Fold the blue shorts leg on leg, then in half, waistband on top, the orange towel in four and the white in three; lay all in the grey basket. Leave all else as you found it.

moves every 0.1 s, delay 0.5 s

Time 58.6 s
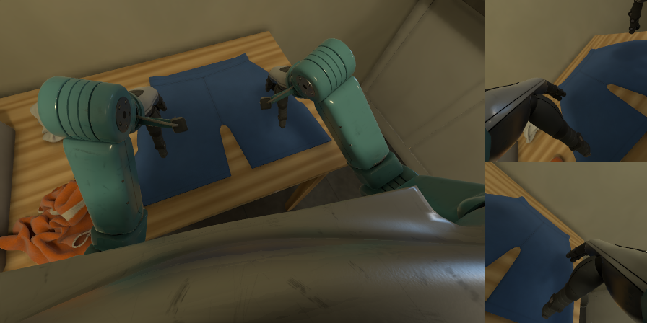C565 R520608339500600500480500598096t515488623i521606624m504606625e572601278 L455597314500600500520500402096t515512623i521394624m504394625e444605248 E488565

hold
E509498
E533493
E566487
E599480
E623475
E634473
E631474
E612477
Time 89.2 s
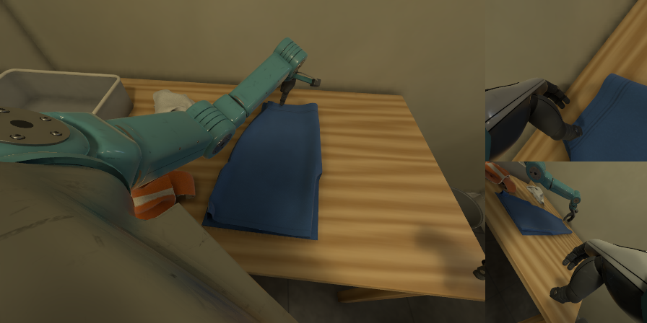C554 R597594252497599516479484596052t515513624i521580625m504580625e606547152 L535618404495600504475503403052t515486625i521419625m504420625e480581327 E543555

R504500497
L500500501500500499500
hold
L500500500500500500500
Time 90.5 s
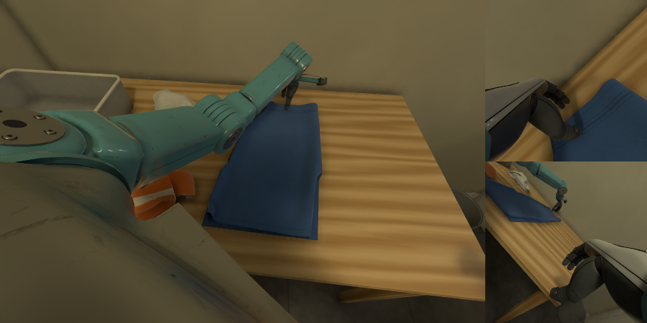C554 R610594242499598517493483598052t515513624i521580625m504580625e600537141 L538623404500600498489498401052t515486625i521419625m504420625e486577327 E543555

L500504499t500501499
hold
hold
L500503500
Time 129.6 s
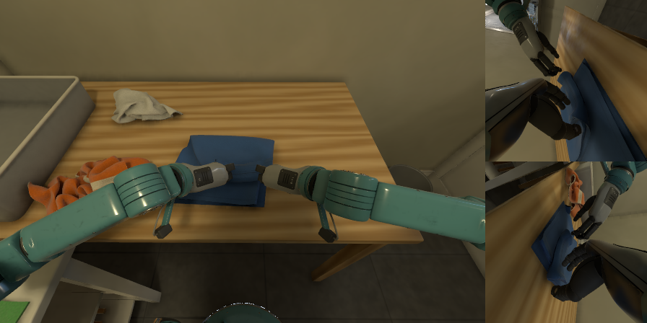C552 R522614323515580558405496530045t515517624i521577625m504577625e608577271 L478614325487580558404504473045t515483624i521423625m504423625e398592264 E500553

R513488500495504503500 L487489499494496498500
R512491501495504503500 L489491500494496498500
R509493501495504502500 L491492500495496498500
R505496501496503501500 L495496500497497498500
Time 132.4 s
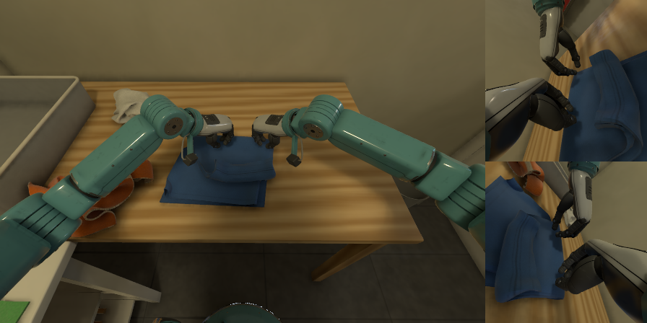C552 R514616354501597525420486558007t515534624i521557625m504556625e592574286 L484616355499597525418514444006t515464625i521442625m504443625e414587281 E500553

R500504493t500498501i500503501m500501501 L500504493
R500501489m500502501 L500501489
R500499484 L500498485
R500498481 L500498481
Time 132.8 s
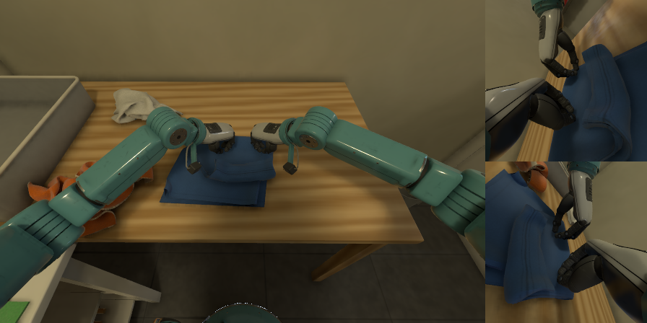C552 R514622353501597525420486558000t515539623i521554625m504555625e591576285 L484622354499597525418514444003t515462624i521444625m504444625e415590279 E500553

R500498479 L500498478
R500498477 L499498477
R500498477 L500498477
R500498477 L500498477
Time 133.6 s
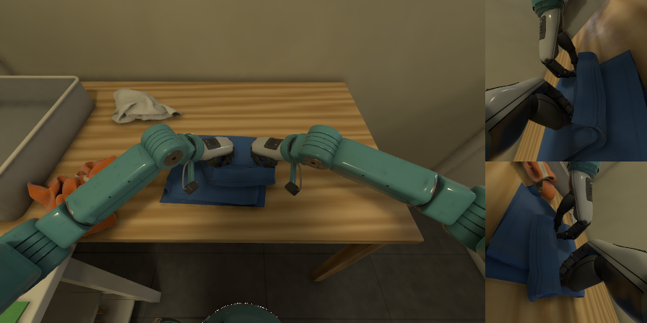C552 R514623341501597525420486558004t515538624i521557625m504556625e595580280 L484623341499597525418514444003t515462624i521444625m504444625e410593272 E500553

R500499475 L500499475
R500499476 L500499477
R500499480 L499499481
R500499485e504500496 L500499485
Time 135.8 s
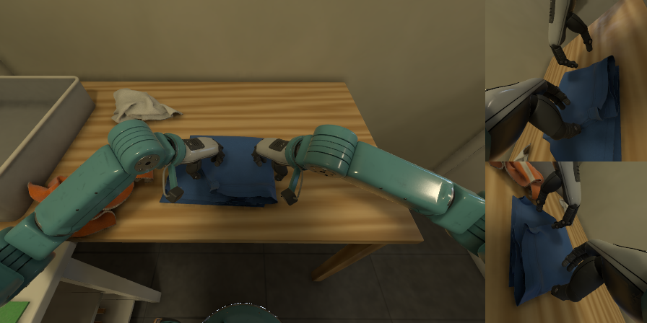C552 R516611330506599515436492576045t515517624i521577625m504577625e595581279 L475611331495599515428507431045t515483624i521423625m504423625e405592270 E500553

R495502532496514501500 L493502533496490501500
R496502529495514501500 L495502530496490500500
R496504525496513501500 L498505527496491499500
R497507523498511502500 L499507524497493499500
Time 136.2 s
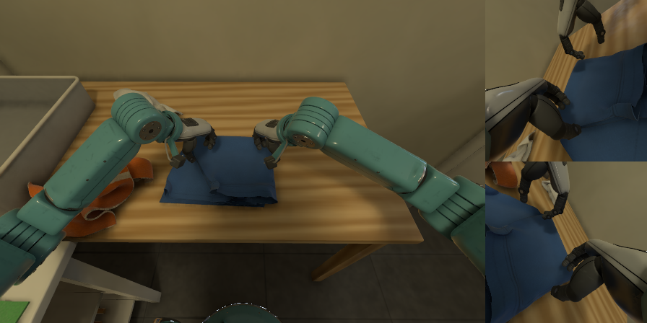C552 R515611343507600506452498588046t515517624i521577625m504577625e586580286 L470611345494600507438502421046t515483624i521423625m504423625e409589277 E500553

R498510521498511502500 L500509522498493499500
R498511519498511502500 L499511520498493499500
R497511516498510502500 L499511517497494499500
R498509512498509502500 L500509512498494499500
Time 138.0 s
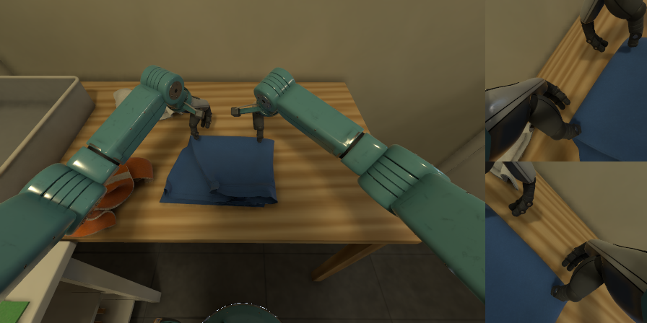C552 R511618368501599489496511599046t515517624i521577625m504577625e562574296 L466618371496599490465489407046t515483624i521423625m504423625e425580291 E500553

R501511500 L500512500500500499500
R500512499 L500512500
R500513499 L500512500
R500511499 L500511500
R500509500 L501509501
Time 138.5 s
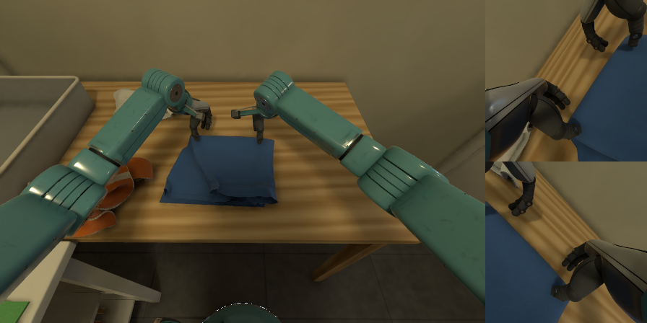C552 R511620368501599489496511599046t515517624i521577625m504577625e562575295 L466620371496599490465489407046t515483624i521423625m504423625e426580291 E500553

R500507500 L501506501
L500504500
hold
hold
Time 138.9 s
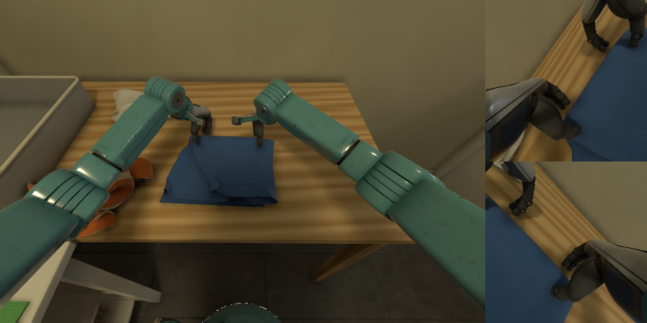C552 R511625368501599489496511599046t515517624i521577625m504577625e561576294 L466625371497599490465490407046t515483624i521423625m504423625e426582290 E500553

hold
hold
hold
R500502499t500506500i500495500m500495500 L499502499499500500500t500494500i500505500m500504500
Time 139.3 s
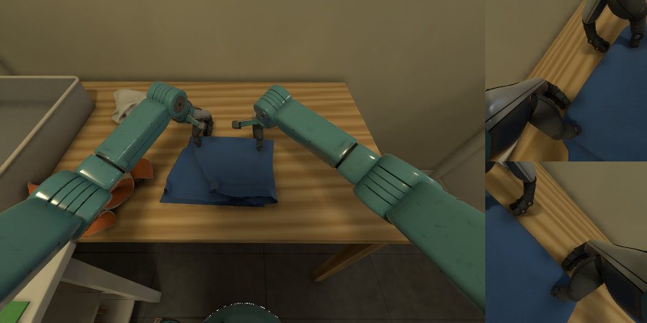C552 R511628368500599489496511599046t515517624i521577625m504577625e561577294 L467628371497599490465490407046t515484624i521423625m504423625e427582290 E500553

R501502498499500500500 L499502498498500501500
R501502497498500500500i500495500m500495500 L499502497498500501500t500494500i500505500m500504500
R501502497497500500500t500505500i500495500m500495500 L499502497498500501500t500495500i500505500m500504500
R500502497497500500500t500504500i500495500m500495500 L498502498498500501500t501495500i500505500m500504500
R500501497498500500500t500504500i500495500m500495500 L498502498498500501500t501496500i500505500m500504500
R501501497498500500500t500504500i500495500m500495500 L498502497498500501500t500495500i500505500m500504500
R501502497497500500500t500504500i500494500m500495500 L498502497497500501500t500495500i500505500m500504501
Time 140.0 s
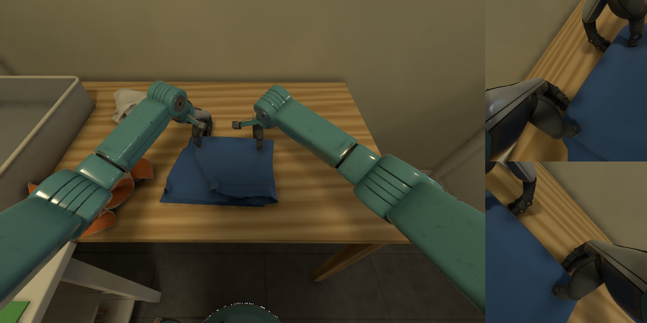C552 R511628368500599488496512599038t515520624i521573625m504573625e561577294 L466628371496599488465488407039t515480624i521427625m504426625e427582290 E500553

R501502497t500504500i500494500m500495500 L498502497t500495500i500505500m500504501
R500502497498500500500t500504500i500494500m500494500 L499502497498500501500t500495500i500506500m500505500
R501502497497500500500t500504500i500493500m500494500 L498502496497500501500t500495500i500506500m500506500
R501502496497500499500t500505500i500492499m500494499 L498503496t500495500i500507500m500506500
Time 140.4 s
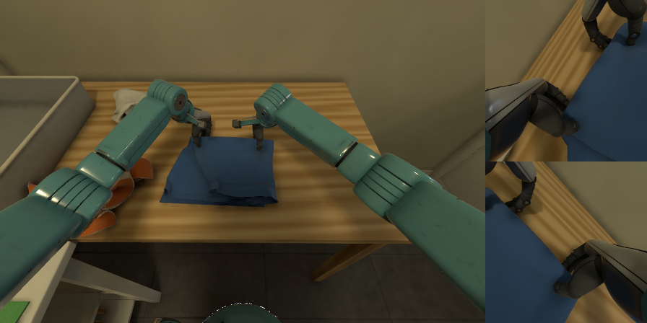C552 R511628366500599485496515599028t515525624i521568626m504567625e560577294 L466628370495599486465485408030t515476625i521432625m504431625e427581290 E500553

R501502496497500499500t500506500i500491499m500493499 L498503497498500501500t500494500i500508500m500506500
R500502496t500506500i500491499m500493499 L497503497497499501500t500493499i500509499m500506499
R501502498498500500500t500502499i500497499 Lt500493499i500511498m500507499
Rm500493499 L498503498t500497499i500505498m500506499
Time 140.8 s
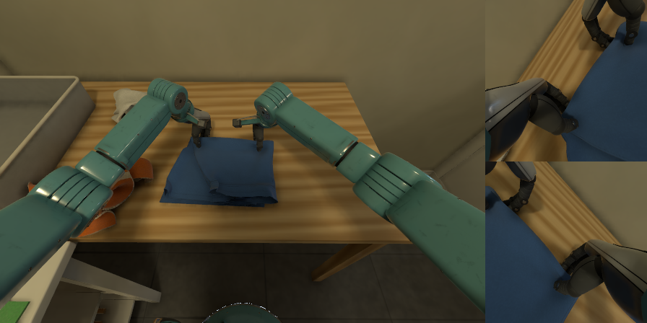C552 R511628365500598481496518598020t515528625i521563626m504562626e560577294 L466628368493598482465481408021t515472625i521436626m504436626e427581291 E500553

Rm500493499 Lm500506499
Rt500504499i499497499m500497499 Lm500506500
Rt501515497i499490497m500495497 Lm500506499
Rt502526492i498484494m501492495 Lm500502499
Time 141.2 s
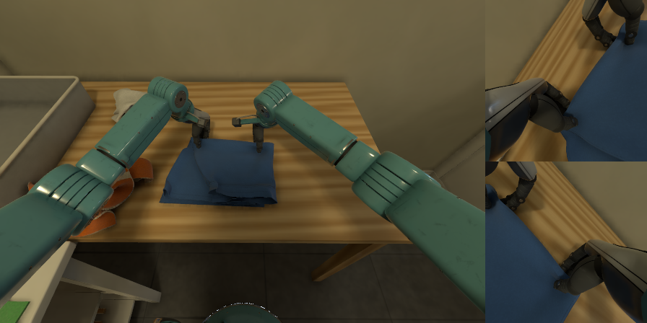C552 R511628364500598478496522598014t515528626i522558627m504557626e560576294 L465628367493598479465478409013t515469625i521441627m504442626e428580291 E500553

Rt503532488i498480491m501489494 Lt500485496i499509497m500504497
Rt502530488 Lt502475491i499516494m501507496
Lt503468487i498520491m501510495
hold
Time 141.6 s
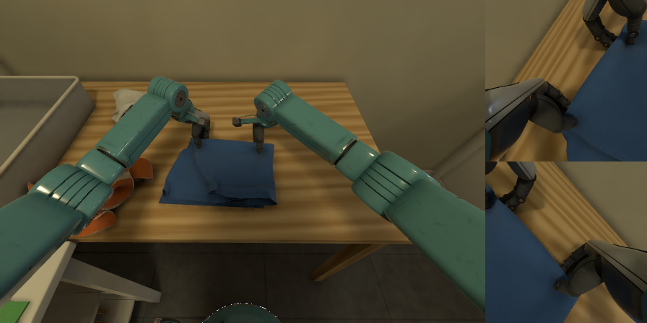C552 R511628364500597478496522597015t515527625i521558626m504555627e559576294 L465628367493597479465478409011t516470625i521442626m504446626e428580291 E500553

Rt500527489i494484493m500490495
hold
Ri495482492
Rt502527489i502480492 Li500518492
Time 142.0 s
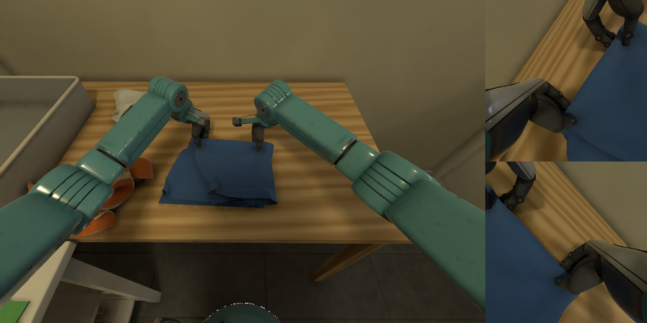C552 R512628364500597478496522597003t518534624i526552625m505552625e560576295 L465627367493597479466478409005t516467624i522446625m504447625e428580291 E500553

Ri501480491
Rm501490495
Rt501528488m501489495 Lm501510495
Ri498480491
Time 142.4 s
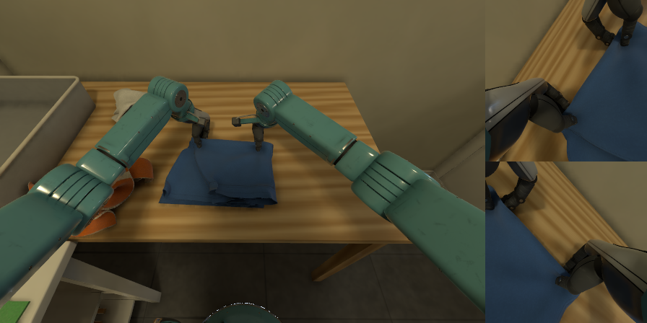C552 R511628364500597478496522597002t516535624i517553625m504552625e559576295 L466627367493597479465478409004t516466624i520446625m504448625e428580291 E500553

R502500499 L498502499t502470487
R502498499 L499500499
R502496499t501529488i498479490 L499497499m499510495
R501493499 L499494498
R501489496503501500500m502490495 L499489496502501499500
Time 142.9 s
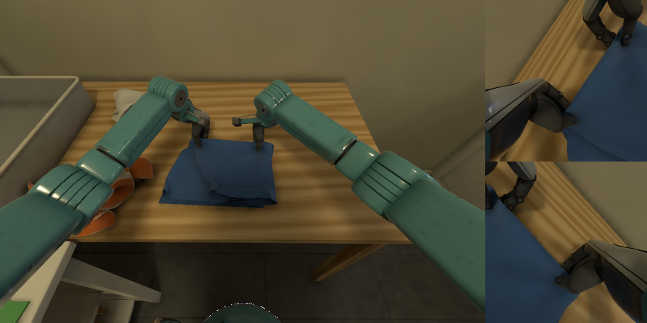C552 R511628364500597478496522597002t517535624i521553626m503551625e560576295 L465627367493597479466478409004t516466624i521446625m505448625e428580291 E500553

R502485494505502500500 L500485494505501498500
R503481490506502500500t502530487e517501498 L501481491506501498500
R503477488506502499500m503490495 L501478488506501498500
R503474486506501500500 L501474486505501498500e483503493
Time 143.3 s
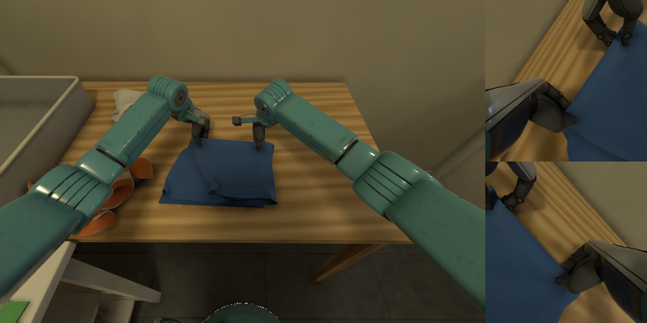C552 R511627363500597477496523597002t517534624i521552626m503550625e560576294 L465626367493597479466477409004t517466624i521447625m505448625e428580291 E500553

R504472485506501500500 L501472485505501498500e484501495
R505469485506502500500 L503469486505501498500
R505467486505502500500 L503467486505501498500
R505467489505501500500 L503467487505501497500
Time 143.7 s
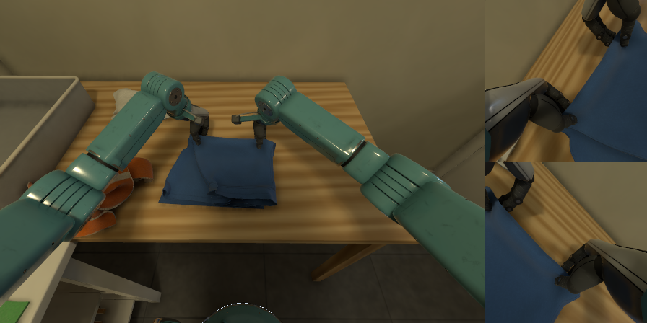C552 R512621361500599483498517599002t517534624i521552626m502550625e565577293 L466621364494599484464483408003t516465624i521446625m504448625e423582289 E500553

R505466492506501500500 L503467489506501497500
R505465495506501500500 L504466492506501497500t502471488
R506463497506501499500 L505463493506501498500
R508460498507501499500 L507460494506502497500
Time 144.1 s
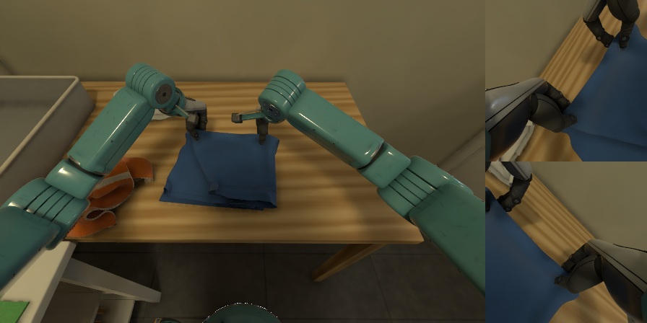C552 R513609355500600493500507600002t518535624i521552626m505550626e571577292 L467609359497600493462492408003t516465624i521446625m503448625e417583286 E500553

R509457498507501500500e507481507 L508457494506502497500
R510455498506501500500e507479508 L509455494505502497500i498519491
R511453498506501500500e506478508 L510452495506502497500m501511494
R512454498507501500500 L511452495506502497500
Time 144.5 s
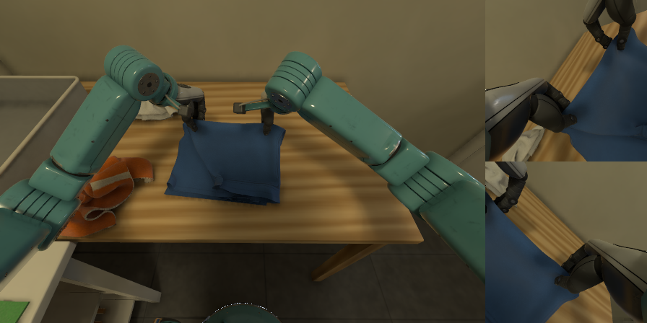C552 R515595351499600501501499600002t518535624i521552626m505550626e575574293 L469595354501600501461502408003t516465624i521446625m503447625e414582286 E500553

R512453498507501500500 L511453495506502497500
R512455497506501499500 L511455495506502497500
R511457498506500499500e507473506 L510457496506502497500
R510461498507500500500e514468503 L510461496506502497500
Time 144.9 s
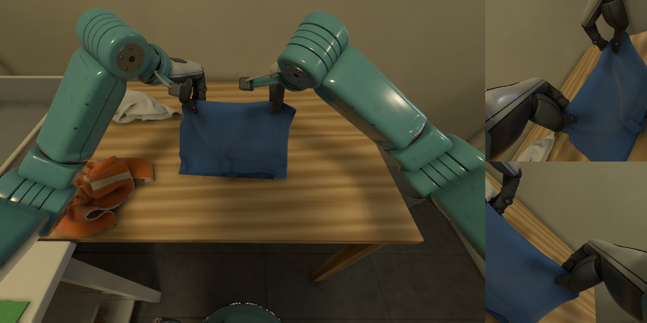C552 R518577351500599511503489599002t518535624i521552626m505551626e577567296 L472578352505599510459511410003t517465624i522446625m503447626e415577290 E500553

R510465499507501500500e517465501 L509465497506502497500
R508470498507501500500e516469499 L507471497506502497500
R506477499506501500500e515476497 L505477498506502497500
R504487500504500500500e509486497 L503486499504502498500
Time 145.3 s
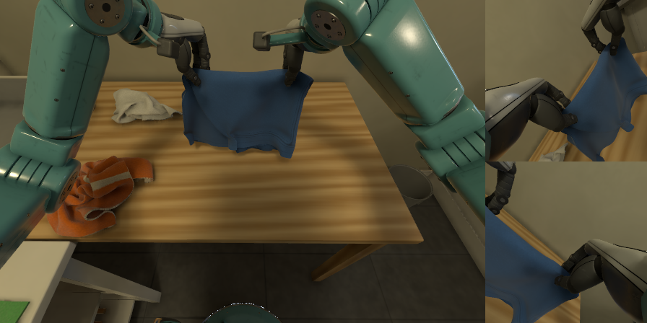C552 R523558350500598521504479598002t518535624i521552626m505551626e579558299 L477558350510598519457521412003t518465624i523446625m502447626e419569296 E500553

R502495500502500500500
hold
R500500500
hold
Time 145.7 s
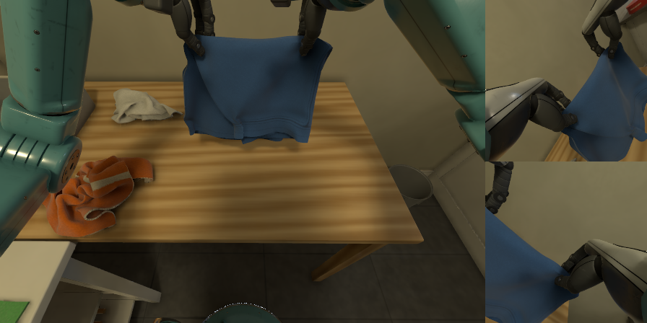C552 R527542350501595531504469595002t518535624i521552626m505551626e585545300 L481543349514595527455530416003t518464624i523446626m502447626e422562300 E500553

hold
hold
hold
hold
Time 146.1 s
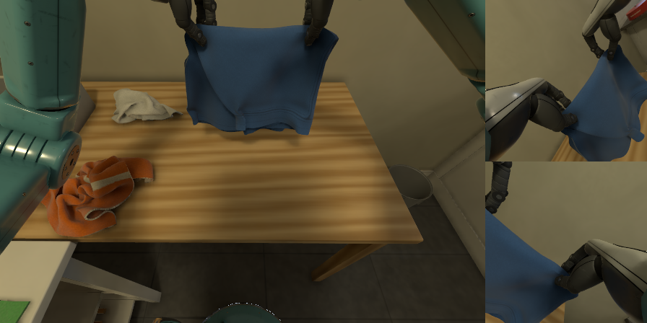C552 R528539350501594534505466594002t518535624i521552626m505551626e588542299 L482540349516594529454534418003t518464624i523445626m502447626e423561300 E500553

hold
hold
hold
hold
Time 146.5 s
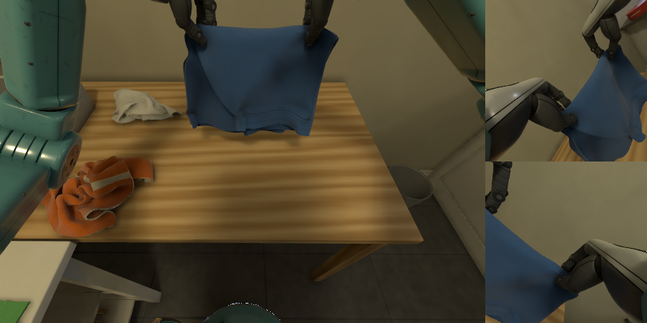C552 R528539350501594534505466594002t518535624i521552626m505551626e587542299 L482540349516594529454534418003t518464624i523445626m502447626e423561300 E500553

hold
hold
hold
hold
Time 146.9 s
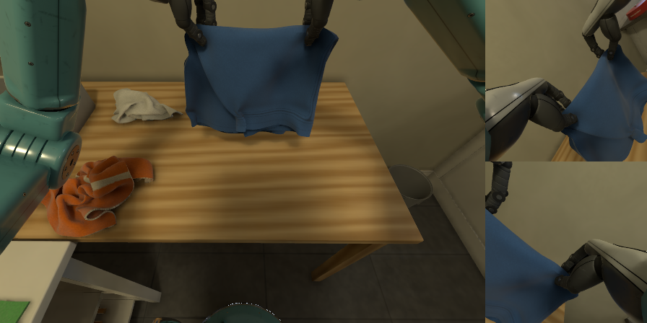C552 R528539350501594534505466594002t518535624i521552626m505551626e587542299 L482540349516594529454534418003t518464624i523445626m502447626e423561300 E500553

hold
hold
hold
hold
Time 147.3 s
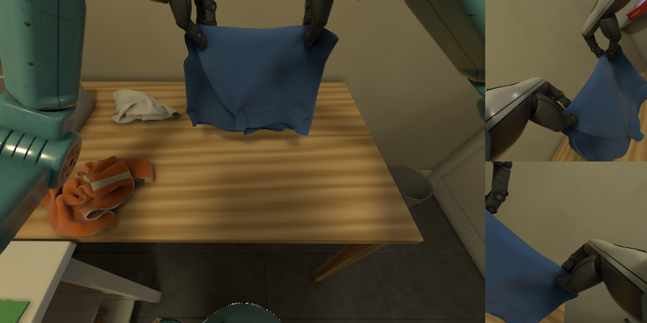C552 R528539350501594534505466594002t518535624i521552626m505551626e587542299 L482540349516594529454534418003t518464624i523445626m502447626e423561300 E500553

hold
hold
hold
hold
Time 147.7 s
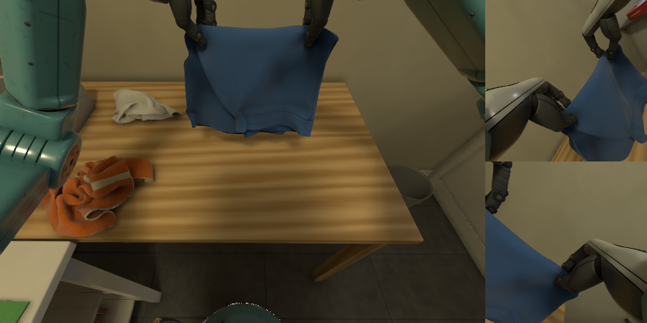C552 R528539350501594534505466594002t518535624i521552626m505551626e587542299 L482540349516594529454534418003t518464624i523445626m502447626e423561300 E500553

hold
hold
hold
hold
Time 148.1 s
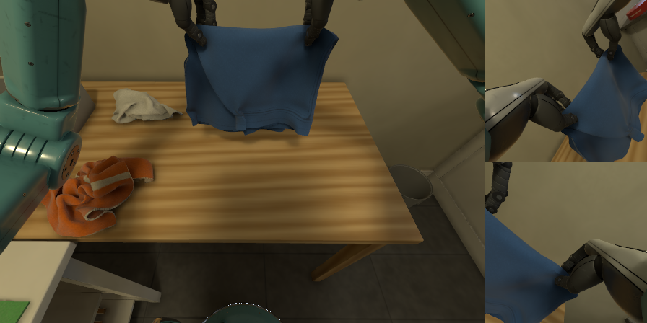C552 R528539350501594534505466594002t518535624i521552626m505551626e587542299 L482540349516594529454534418003t518464624i523445626m502447626e423561300 E500553

hold
E510498
E531493
E562486
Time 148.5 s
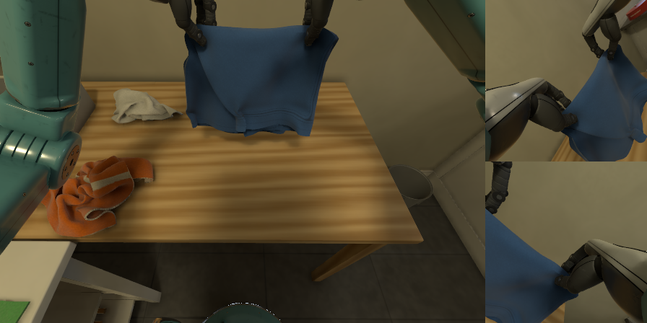C552 R528539350501594534505466594002t518535624i521552626m505551626e587542299 L482540349516594529454534418003t518464624i523445626m502447626e423561300 E500553

E594478
E621471
E641467
E651464
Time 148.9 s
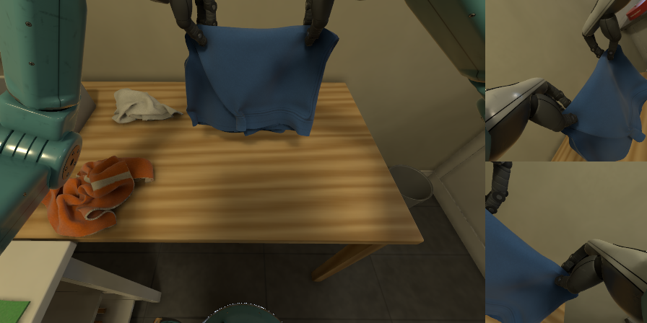C552 R529539350502594534505466594002t518535624i521552626m505551626e588542298 L483540349517594529454534418003t518464624i523445626m502447626e423561300 E500553

E651464
E641467
E622471
E594478
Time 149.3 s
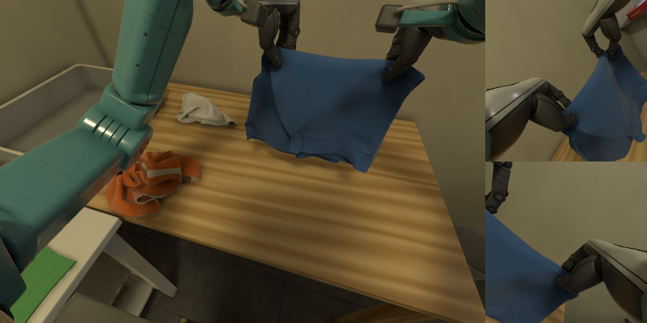C547 R575541325516594531544466583002t518535624i521552626m505551626e608544254 L533542344527594520424534444003t518464624i523445626m502447626e459563324 E525547

E559486
hold
hold
hold
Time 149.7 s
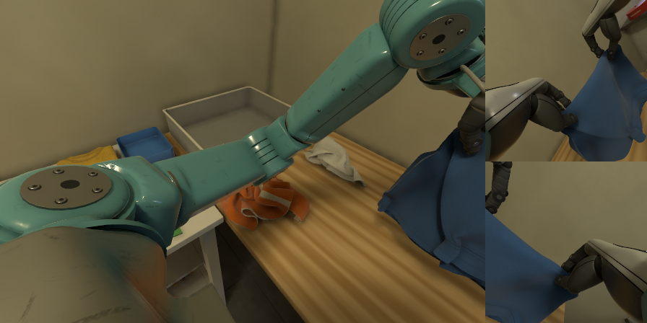C539 R615544267530594517582466546002t518535624i521552626m505551626e603547189 L589544305534594502406534495003t518464624i523445626m502447626e516566329 E558539

hold
hold
hold
hold
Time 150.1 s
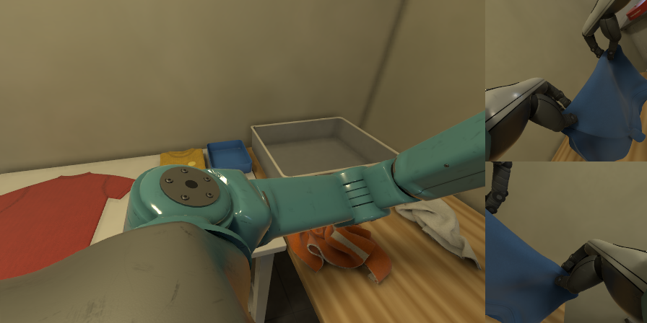C534 R621546226534594507592466517002t518535624i521552626m505551626e585548157 L609546271532594491409534525003t518464624i523445626m502447626e548567317 E576535

E491501
E470502
E441505
E410507
E382510
E361512
E348513
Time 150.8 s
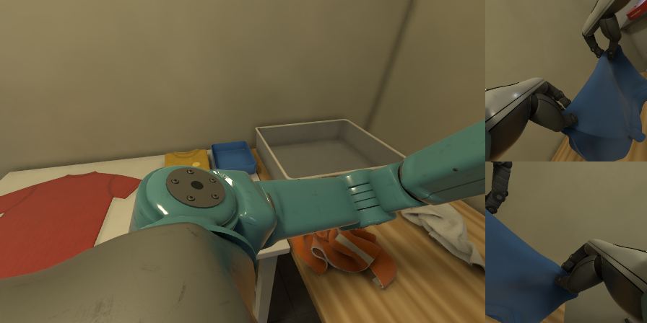C534 R621546226534594507592466517002t518535624i521552626m505551626e585548156 L610546271532594491409534526003t518464624i523445626m502447626e548567317 E577534

E344513
E350512
E365511
E389509
